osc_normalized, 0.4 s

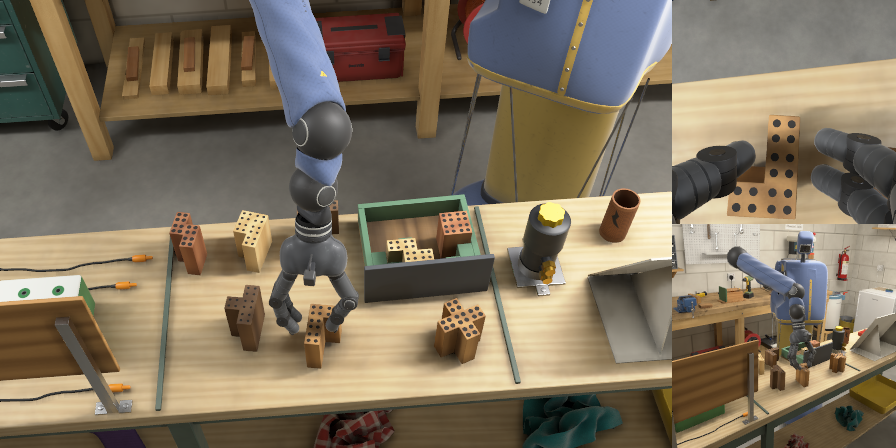R 956 -130 108, 32 13 -94, 39 -92 0, 44, tips 0 -34 177, 15 33 179, -15 33 178. Base. Camera 1534 278 1258, -53 -33 -78, -49 87 -3

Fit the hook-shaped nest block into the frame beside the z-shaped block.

[-0.003, 0.006, -0.148, 0.000, 0.000, 0.000, 0.52, 0.000, -0.006, -0.003, 0.000, 0.004, 0.002, 0.000, 0.013, -0.003, 0.000, 0.000, 0.000]
